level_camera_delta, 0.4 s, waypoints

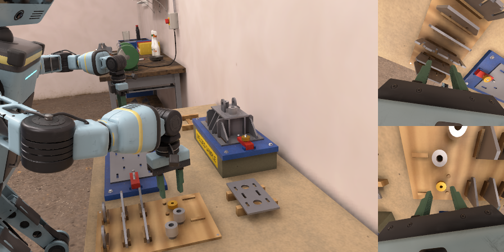R -84 477 811, -1 100 1, -88 0 -47, 44. L -343 408 1477, 0 100 -1, 48 -1 -88, 46. Base. Camera 536, -2 33 94, 100 7 0

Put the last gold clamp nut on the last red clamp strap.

R500515500499542500500 L500500500 B500500500
